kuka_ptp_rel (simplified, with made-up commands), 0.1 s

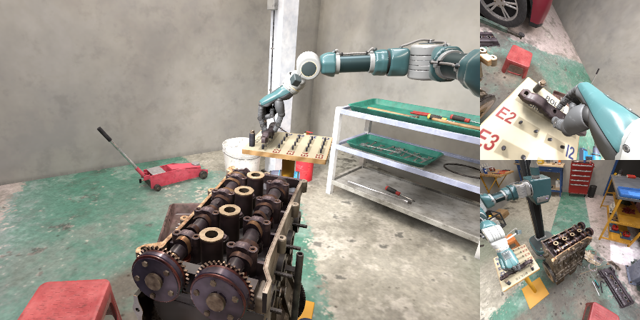R joints 88 76 -92 87 80 -51 13, 581 -443 799, -1 -3 -100, 100 2 -1, 8, tips 15 31 124, 16 63 125, 7 45 62, -10 42 56, -22 41 51. Torso joints 522. Base. Camera 340 568 1102, 30 -88 -37, -95 -32 1

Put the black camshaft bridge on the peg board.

PTP_REL {A1 -0.15, A2 -0.06, A3 -0.04, A4 -0.06, A5 -0.05, A6 0.15, A7 0.11}
GRIP(0.0)
